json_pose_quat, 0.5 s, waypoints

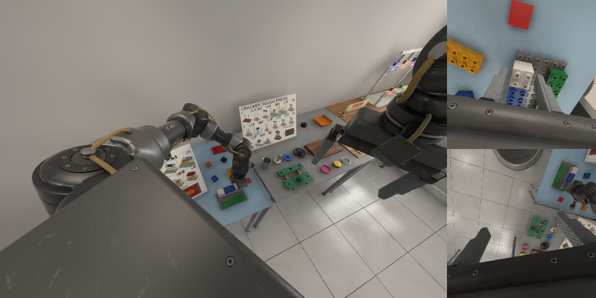R 383 -50 550, 0 0 -100, 0 100 0, 110. L 452 223 46, 1 0 -100, -50 -87 0, 44. Base. Camera 110 48 806, 50 40 -77, 62 -78 0
{"right": {"position": [0.383, -0.050, 0.550], "rotation": [0.000, 0.000, -1.000, 0.000], "gripper": 0.110}, "left": {"position": [0.452, 0.223, 0.046], "rotation": [0.001, -0.967, 0.257, -0.002], "gripper": 0.044}, "base": [0.000, 0.000, 0.000]}

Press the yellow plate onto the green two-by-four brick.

{"left": {"position": [0.452, 0.232, 0.067], "rotation": [0.001, -0.969, 0.246, -0.002], "gripper": 0.045}}
